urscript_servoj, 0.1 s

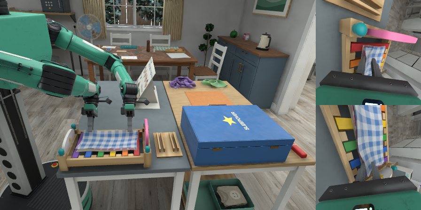R joints 82 0 -120 100 -107 103 -92, 440 -38 99, 21 -61 -76, 24 -72 65, 18. L joints 54 31 -75 90 -107 48 69, 625 20 99, 20 -60 -77, 24 -74 63, 18. Torso joints 723. Base. Camera 925 -773 688, -18 87 -47, 97 22 4
servoj([1.4240, -0.0068, -2.0945, 1.7419, -1.8657, 1.7963, -1.6065]) # right
rq_move(212) # right
servoj([0.9439, 0.5410, -1.3015, 1.5707, -1.8698, 0.8399, 1.1956]) # left
rq_move(212) # left
set_torso([0.723])
set_base([0.000, 0.000, 0.0000])

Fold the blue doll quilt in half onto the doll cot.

servoj([1.4250, -0.0103, -2.0904, 1.7430, -1.8634, 1.7978, -1.6029]) # right
servoj([0.9452, 0.5475, -1.3015, 1.5788, -1.8718, 0.8436, 1.1989]) # left
